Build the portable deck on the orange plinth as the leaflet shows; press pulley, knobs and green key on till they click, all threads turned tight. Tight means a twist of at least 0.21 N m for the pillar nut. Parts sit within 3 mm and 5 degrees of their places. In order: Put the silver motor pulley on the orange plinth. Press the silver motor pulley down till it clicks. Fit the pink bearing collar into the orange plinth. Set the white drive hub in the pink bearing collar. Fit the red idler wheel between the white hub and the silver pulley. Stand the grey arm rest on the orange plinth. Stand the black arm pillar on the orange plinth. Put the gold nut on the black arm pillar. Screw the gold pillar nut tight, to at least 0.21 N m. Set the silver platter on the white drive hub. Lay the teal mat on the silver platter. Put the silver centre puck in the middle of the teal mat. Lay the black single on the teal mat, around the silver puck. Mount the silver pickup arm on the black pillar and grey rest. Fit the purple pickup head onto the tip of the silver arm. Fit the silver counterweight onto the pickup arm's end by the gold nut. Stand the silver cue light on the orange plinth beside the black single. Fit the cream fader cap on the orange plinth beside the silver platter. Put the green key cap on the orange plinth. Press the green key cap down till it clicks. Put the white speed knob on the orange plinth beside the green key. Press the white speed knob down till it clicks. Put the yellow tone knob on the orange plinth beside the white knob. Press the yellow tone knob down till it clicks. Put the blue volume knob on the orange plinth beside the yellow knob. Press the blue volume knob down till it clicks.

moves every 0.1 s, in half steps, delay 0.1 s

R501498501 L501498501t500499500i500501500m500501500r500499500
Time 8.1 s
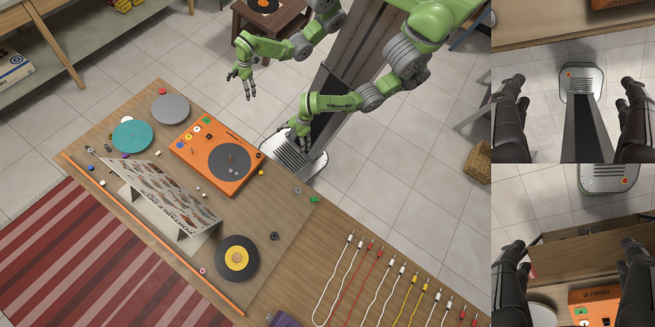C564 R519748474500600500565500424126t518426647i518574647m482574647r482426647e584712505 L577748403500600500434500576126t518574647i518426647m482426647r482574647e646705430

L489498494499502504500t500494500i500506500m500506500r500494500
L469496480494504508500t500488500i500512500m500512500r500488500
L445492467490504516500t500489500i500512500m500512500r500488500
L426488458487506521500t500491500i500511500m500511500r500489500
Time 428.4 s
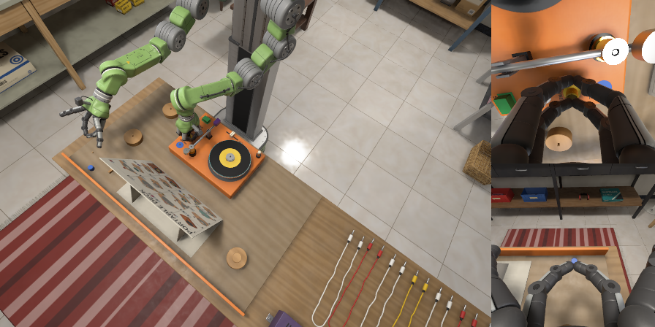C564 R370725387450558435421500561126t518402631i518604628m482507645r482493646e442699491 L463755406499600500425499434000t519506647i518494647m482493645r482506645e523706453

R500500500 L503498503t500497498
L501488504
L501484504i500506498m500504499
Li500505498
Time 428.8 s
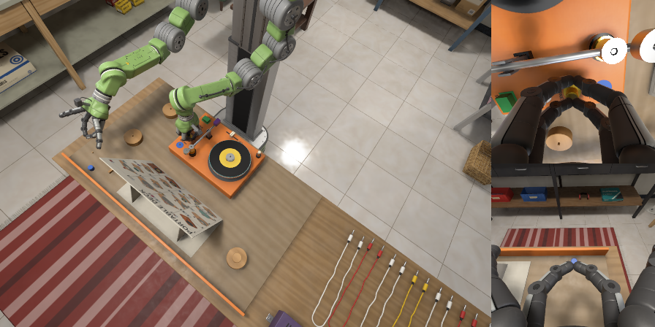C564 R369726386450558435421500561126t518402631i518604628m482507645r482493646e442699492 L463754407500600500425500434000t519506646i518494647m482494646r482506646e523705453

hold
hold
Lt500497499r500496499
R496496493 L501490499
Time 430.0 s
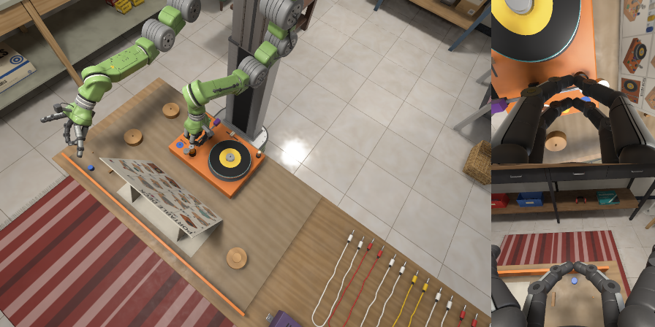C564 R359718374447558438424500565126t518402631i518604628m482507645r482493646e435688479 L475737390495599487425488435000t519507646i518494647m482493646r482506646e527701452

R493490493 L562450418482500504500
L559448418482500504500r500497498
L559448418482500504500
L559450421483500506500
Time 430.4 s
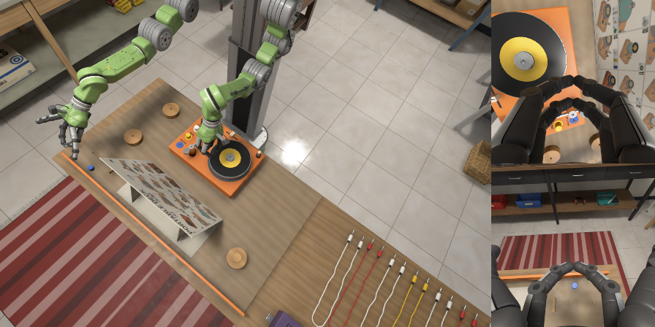C564 R358717372447558438424500565126t518402631i518604628m482507645r482493646e433684476 L489725370491596474426476437000t519507646i518494646m482494646r482506646e531698446

L559452421484500504500
L555454428484498504500
L548458435484498504500
L540466446487500504500
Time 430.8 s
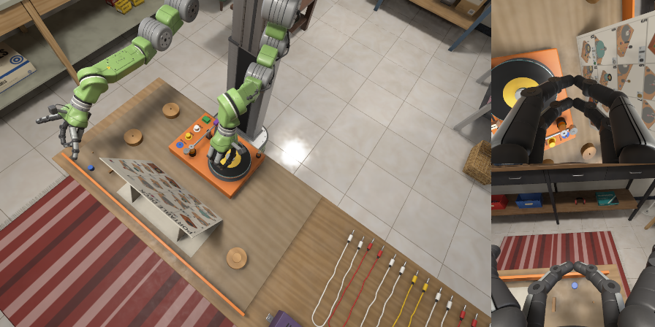C564 R358717372447558438424500565126t518402631i518604628m482507645r482493646e433684476 L499717356488593466427468440000t519507646i518494646m482494646r482507646e532696440

L534470458489500503500
L524480473
L511490489
hold
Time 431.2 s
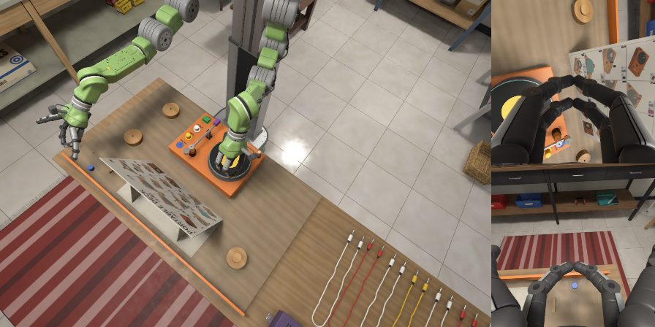C564 R358717372447558438424500565126t518402631i518604628m482507645r482493646e433684476 L505712347486591461428464441000t519507646i518494646m482494646r482507646e534695436

L500498503
hold
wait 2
R501498504 L499498504
hold
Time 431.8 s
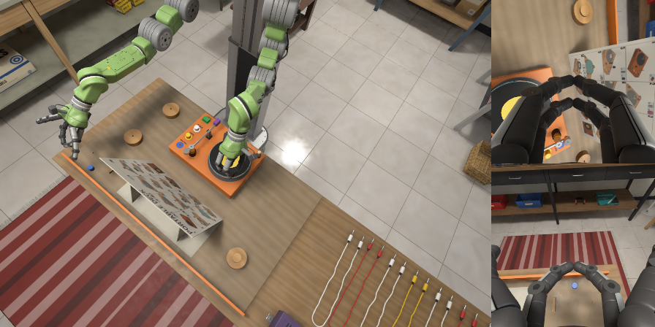C564 R358717372447558438424500565126t518402631i518604628m482507645r482493646e433684476 L505712347486591460428464442000t519507646i518494646m482494646r482507646e534694435

L499496504
hold
L500498503t500498499
hold
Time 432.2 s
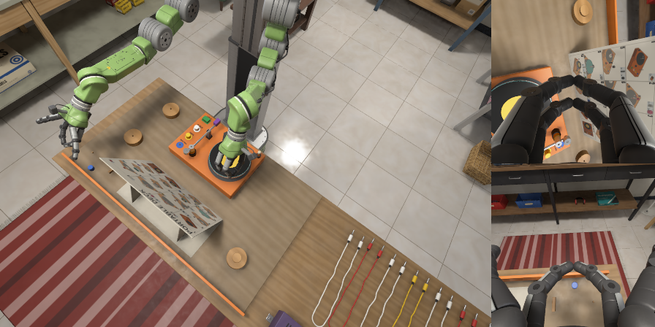C564 R358717372447558438424500565126t518402631i518604628m482507645r482493646e433684476 L504712347486591460428464442000t519507646i518494646m482494646r482507646e534694435

R501504504 L500506503
R501518504e499514499 L500518503e500516500
R501534504e499530499 L501534504e500532500
R500546503e497540497 L500546503e500546500
R499552501e497544497 L500552503e500550500
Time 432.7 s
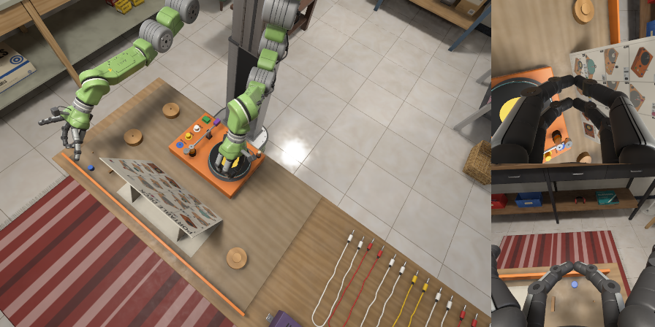C564 R358721372447558438424500565126t518402631i518604628m482507645r482493646e433688476 L505716347486591460427464442000t519507646i518494646m482494646r482507646e534698436

R500552503e499546499 L500552503e500550500
R501544504e499544499 L500546503e500546500
R501538504e500540497 L500540503e499542499
R501538504e499540496 L501540504i500503499e499542499
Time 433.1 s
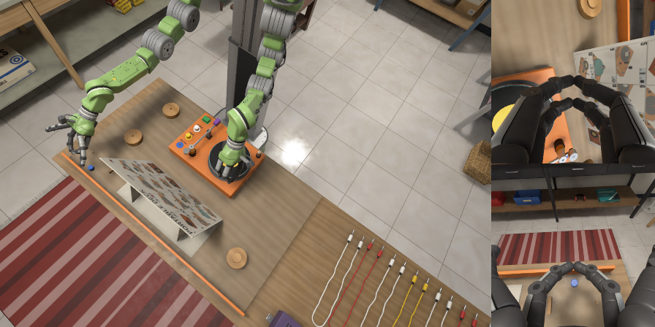C564 R358731372447558438424500565126t518402631i518604628m482507645r482493646e433697477 L504727347486591460428464441000t519507646i518494646m482494646r482507646e534708436

R500540503e499540496 L501540504e499544499
R500542503e499542496 L501540501e499544496
R500542503e500542497 L500540500i500503498m500503498e499544496
R500544503e500542497 L500544503e499544499
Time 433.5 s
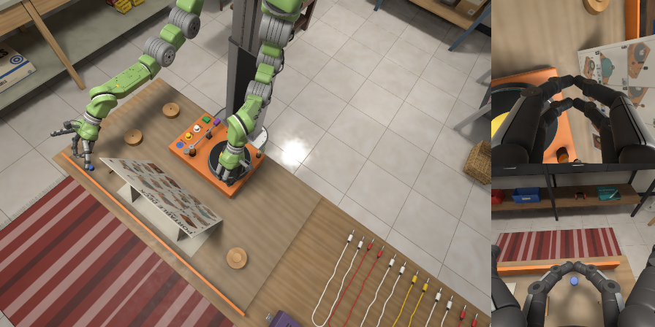C564 R358740372447558438424500565126t518402631i518604628m482507645r482493646e433706476 L505735347486591460428463442000t519507646i518494647m482494646r482507646e534716436

R501540501e500540497 L500542503e499544499
R503532503e500538497 L500534503m500503499r500497499e499540496
R501520504e500530497 L500520503e497530494
Re497514497
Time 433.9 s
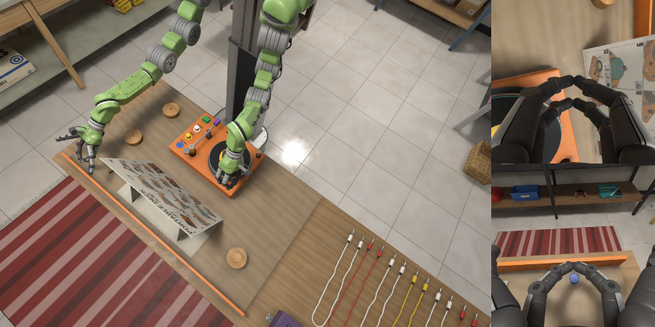C564 R358749372447558438424500565126t518402631i518604628m482507645r482493646e433715476 L504744347486591460427464442000t519507646i518494646m482494645r482507645e534725436

hold
hold
hold
hold
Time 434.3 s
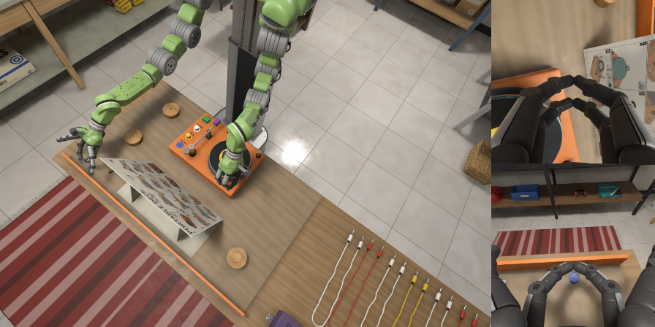C564 R358749372447558438424500565126t518402631i518604628m482507645r482493646e433717476 L504745347486591460428464442000t519507646i518494646m482493646r482507646e534727436

R501516501 Lr500496499
R503530503
R503538503499500501500
R503532503 Li500504499
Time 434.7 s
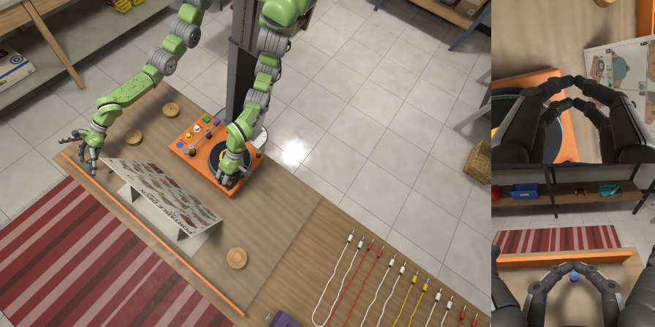C564 R358753372447558438424500565126t518402631i518604628m482507645r482493646e433718476 L504745347486591460428464442000t519507646i518494646m482493646r482506646e534727436

R503520503
hold
hold
hold
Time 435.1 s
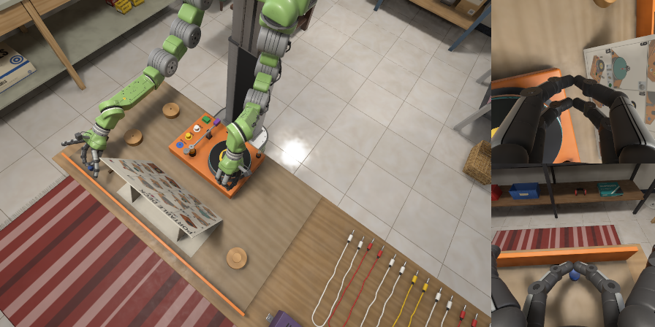C564 R358757372446557438424500565126t518402631i518604628m482507645r482493646e433720477 L504745347486591460428464442000t519507646i518494646m482493646r482506646e534727436

Rm500509501r500493500
Rm500508500r500494499
Rm500508500r500493499
Rm500509500r500492500
Rm500510501r500490501
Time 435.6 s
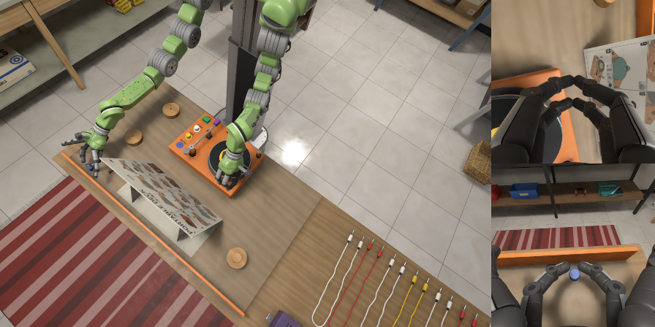C564 R358757372447557438424500565126t518402631i518604628m482515645r482487645e433720477 L504745347486591460428464442000t519507646i518494646m482493646r482506646e534727436

Rr500490501
Rr500493501
hold
hold
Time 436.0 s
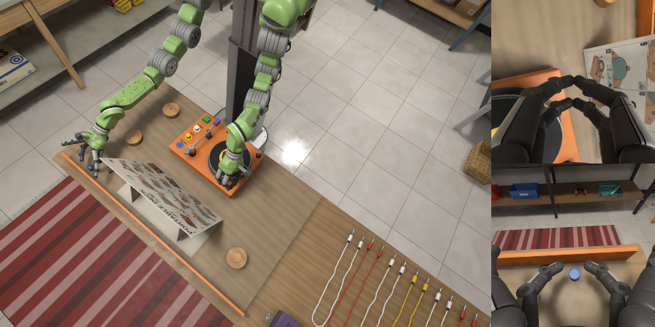C564 R358757372446557438424500565126t518402631i518604628m482524646r482477646e433720477 L504745347486591460428464442000t519507646i518494646m482493646r482506646e534727436

R500516503
R499534504
R500546506
R500542506
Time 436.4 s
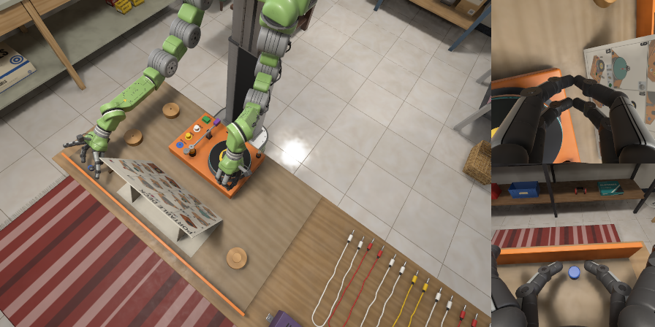C564 R358762372447557438424500565126t518402631i518604628m482524646r482476646e433720477 L504745347486591460428464442000t519507646i518494646m482493646r482506646e534727436

R501536504500500500500
R501526504
R501514504
hold
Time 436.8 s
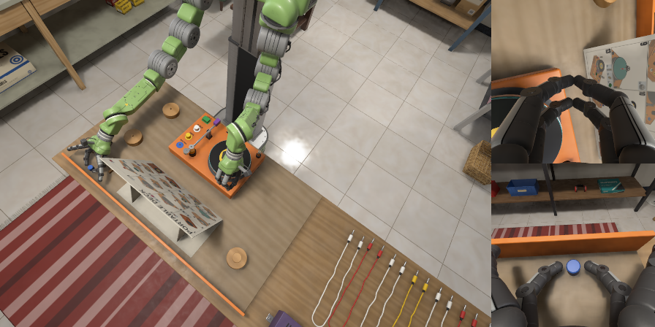C564 R358769372447557438424500565126t518402631i518604628m482524646r482476646e433722476 L504745347486591460428464442000t519507646i518494646m482493646r482506646e534727436

hold
hold
Rm500494501r500506501
hold
Rm500494501r500506501
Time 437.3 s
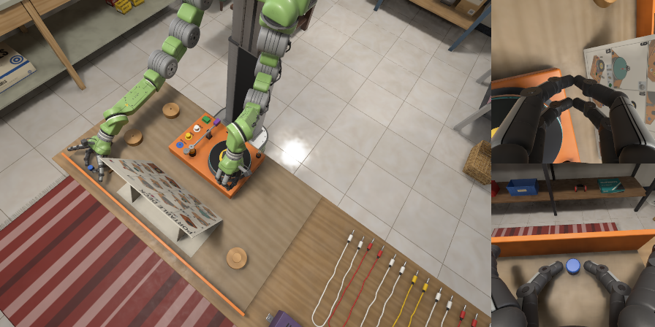C564 R358769372447557438424500565126t518402631i518604628m482522647r482478647e433722476 L504745347486591460428464442000t519507646i518494646m482493646r482506646e534727436

Rm500493500r500507500
Rm500492500r500508500
Rm500492500r500508500
Rr500508499
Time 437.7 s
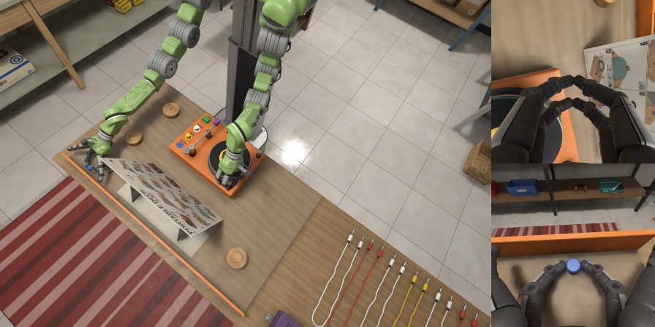C564 R358769372447557438424500565126t518402631i518604628m482517648r482483649e433722476 L504745347486591460428464442000t519507646i518494646m482493646r482506646e534727436

Rm500490498r500510498
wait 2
R500484503
R501466504
R500444508
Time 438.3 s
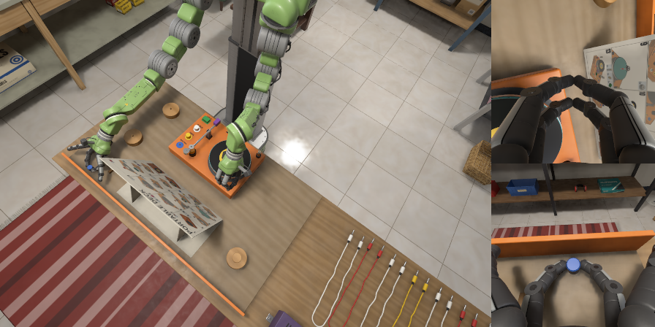C564 R358767372447557438424500565126t518402631i518604628m482517649r482483650e433722476 L504745347486591460428464442000t519507646i518494646m482493646r482506646e534727436

R499434513
R496416516
R494406517
R497402511
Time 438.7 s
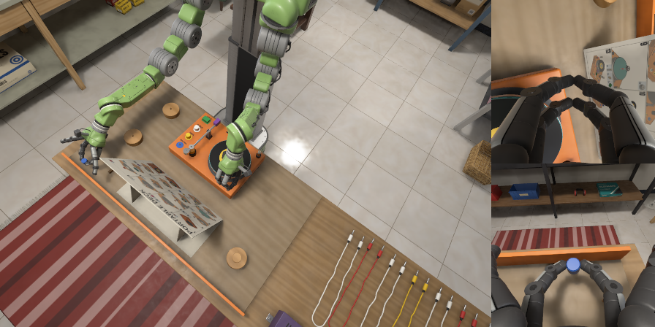C564 R358753375447557438424500565126t518402631i518604628m482517649r482483650e433721478 L504745347486591460428464442000t519507646i518494646m482493646r482506646e534727436

R500404503
R501412499 L501498501
R501422499
R501436501
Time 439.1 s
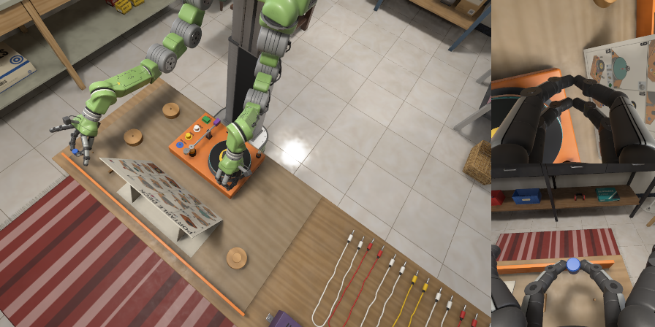C564 R357735375447557438424500565126t518402631i518604628m482517649r482483650e433715478 L504745347486591460428464442000t519507646i518494646m482493646r482506646e534727436

R501448501
R501472501
R501488501
hold
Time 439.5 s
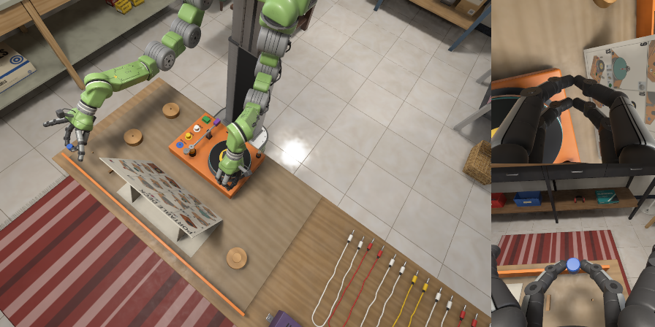C564 R357726375447557438424500565126t518402631i518604628m482517649r482483650e432711476 L505745347486591460428464442000t519507646i518494646m482493646r482506646e534727436

R500498503
hold
R500490503e499484499 L500490503e499494499
R501478504e499472499 L500478503e500480500
R501462504e499458499 L500462503e499464499
R501452504e497450497 L501452504e500452500
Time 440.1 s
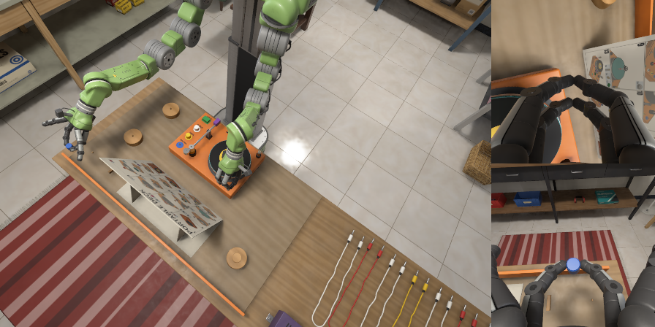C564 R357724375447557438424500565126t518402631i518604628m482517649r482483650e432708477 L504743347486591460428463442000t519507646i518494646m482493646r482506646e534725436

R500440503e497442497 L500442503e499444499
R500434503e496440496 L500434503e499442496
R500440503e496444496 L500440503e499448496
R500448503e497448497 L501448501e499452496
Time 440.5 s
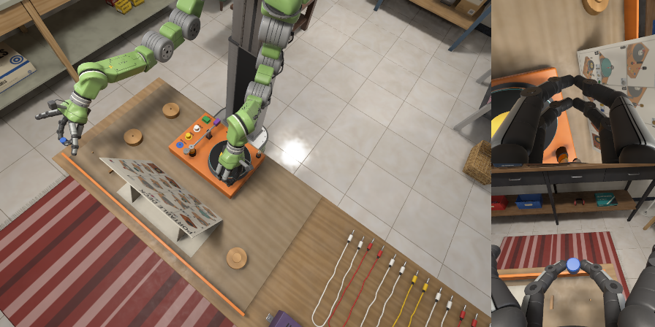C564 R357713375447557438424500565126t518402631i518604628m482517649r482483650e432697476 L504732347486591460428463442000t519507646i518494646m482493646r482506646e534714435

R501454504e497450497 L501454501e499454499
R501452504e497450497 L500450503e499452499
R501454504e497452497 L500452503e500454500
R500452503e499452496 L500452503e499454499
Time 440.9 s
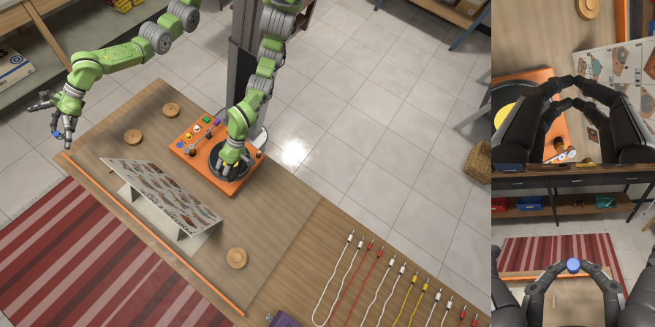C564 R357703375447557438424500565126t518402631i518604628m482517649r482483650e432687477 L504722347486591460428464442000t519507646i518494646m482493646r482506646e534704435

R501454501e499452496 L500454503e499456499
R501462501e499456499 L500462503e500460500
R501474504e499466499 L500476503e500470503
hold
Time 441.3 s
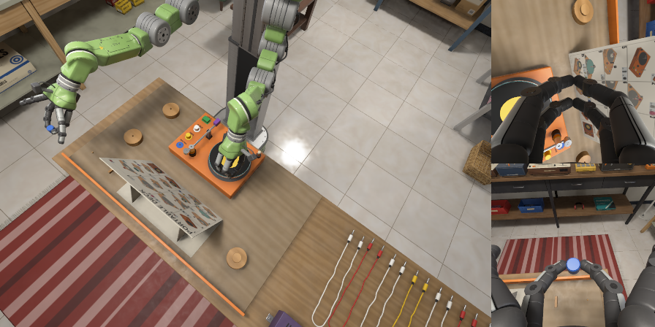C564 R357694375447557438424500565126t518402631i518604628m482517649r482483650e432678476 L504713347486591460428463442000t519507646i518494646m482493646r482506646e534695435

hold
hold
hold
hold
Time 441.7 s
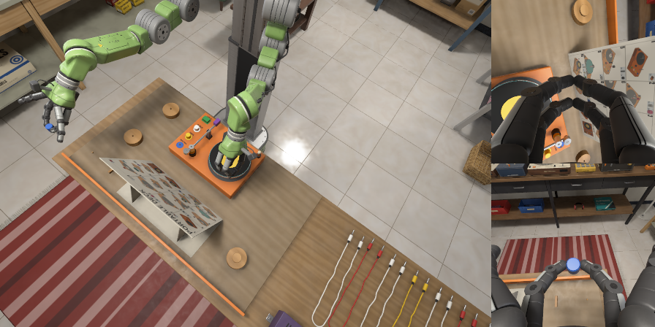C564 R357693375447557438424500565126t518402631i518604628m482517649r482483650e432677477 L504712347486591460427464442000t519507646i518494646m482493646r482506646e534694436

B500501502
B498508513
Lm500504498 B495521530
B491533548
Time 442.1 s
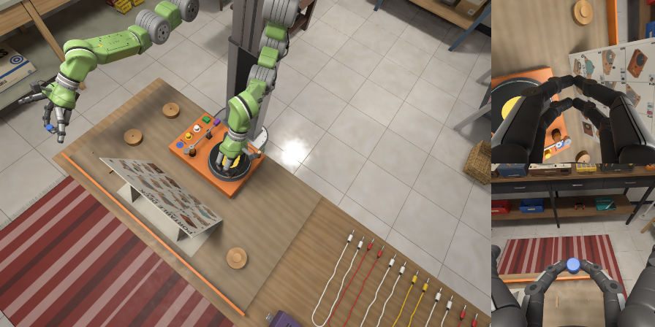C564 R359693373448557437423500564126t518402631i518604628m482517649r482483650e433676475 L506712347487591460428464441000t519507646i518494646m482493646r482506646e536694436

L520502494 B488541560
Lm500504499 B487544565
B488542561
B491533549
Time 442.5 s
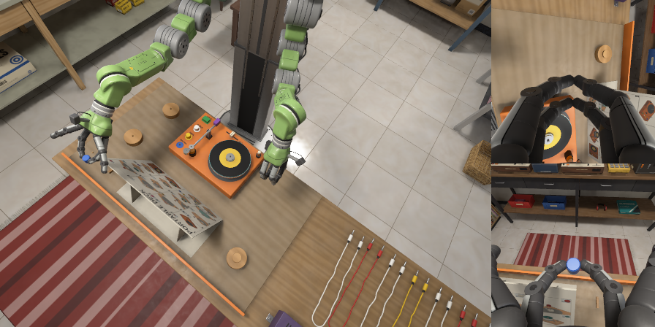C564 R400693343458557430414500551126t518402631i518604628m482517649r482483650e456677457 L549712341493591459438464430000t519507646i518494646m482493646r482506646e564694433

B494521532
B498510516
B501510515
B503519529
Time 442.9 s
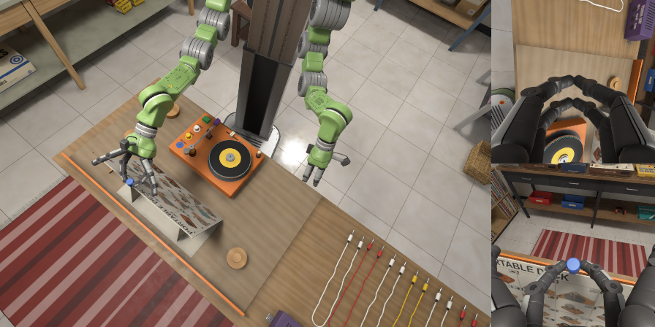C564 R429692328465557426410499543126t518402631i518604628m482517649r482483650e472677446 L578712341497591458446463424000t519507646i518494646m482494646r482506646e581693435

L508504494500500500500 B504532548
B505541561
B506545564
R523492500 B505542559
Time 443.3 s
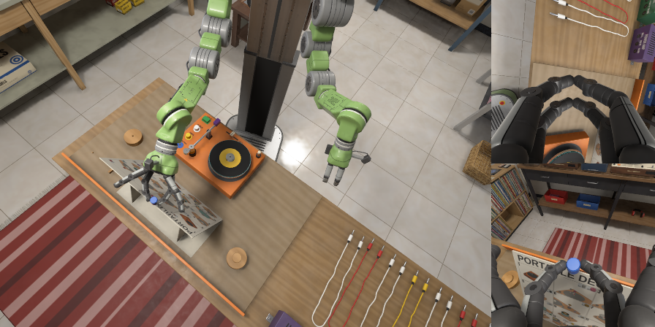C564 R456694310475557422405501531126t518402631i518604628m482517649r482483650e490676432 L603711340504591458455464419000t519507646i518494646m482494646r482506646e600694433

B504533547
B502519528
B502508514
B506508517
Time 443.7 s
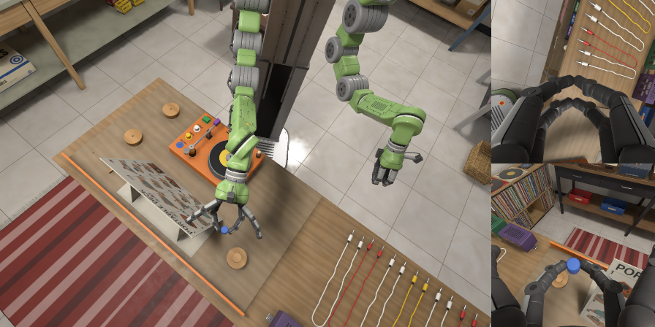C564 R503692292484557420402499518126t518402631i518604628m482517649r482483650e513677419 L644713342507591459467463413000t519507646i518494646m482494646r482506646e622694435

B512518534
B518529551
B522536561
B523539564
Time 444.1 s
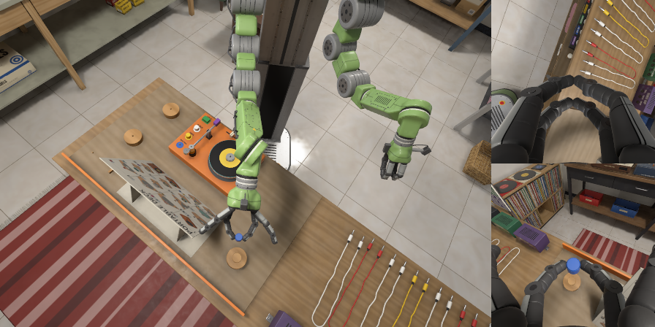C564 R519693284493557418400502510126t518402631i518604628m482517649r482483650e526676409 L655710346513590459473464411000t519507646i518494646m482494646r482506646e633694434

B520536559
B515527545
Lm500503498 B509514526
hold
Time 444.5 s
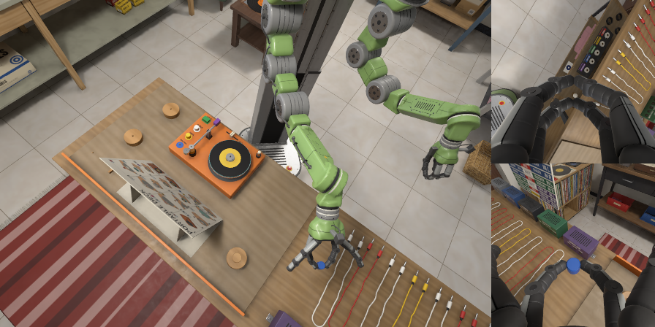C564 R577694267505558419400499493126t518402631i518604628m482517649r482483650e554677394 L700714351517591462490464407000t519507646i518494646m482494646r482506646e656694437

hold
hold
hold
hold
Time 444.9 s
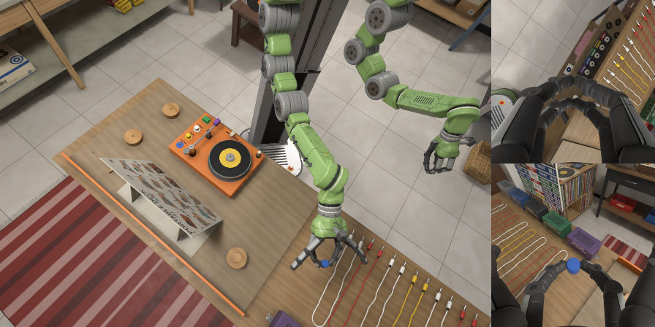C564 R574692269507557418400501492126t518402631i518604628m482517649r482483650e556677393 L697710354519590462490463408000t519507646i518494646m482493646r482506646e657694437

hold
hold
hold
hold
